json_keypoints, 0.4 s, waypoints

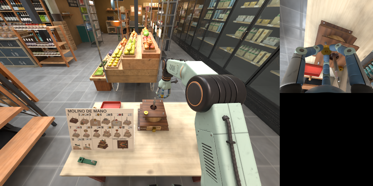R 590 34 223, -1 1 -100, -98 21 1, 21, tips 0 -18 145, 15 9 146, -17 10 146. Base. Head 0 41. Camera 59 210 717, 75 0 -66, 0 -100 0
{"arm": {"points": [591.4, 33.3, 342.7, 610.0, 29.6, 222.4, 569.6, 38.3, 223.0], "thumb": [0.0, -18.0, 145.1], "index": [15.1, 9.2, 145.6], "middle": [-17.3, 10.3, 145.7]}, "base": [0.0, 0.0, 0.000], "head": [-0.001, 0.722]}

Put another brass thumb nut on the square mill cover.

{"arm": {"points": [591.4, 37.3, 342.7, 603.1, 35.7, 222.5, 576.6, 40.2, 222.9], "thumb": [0.0, 5.8, 131.2], "index": [-17.9, -4.8, 121.6], "middle": [15.0, -9.4, 119.7]}, "base": [0.3, 0.4, 0.000], "head": [-0.010, 0.725]}
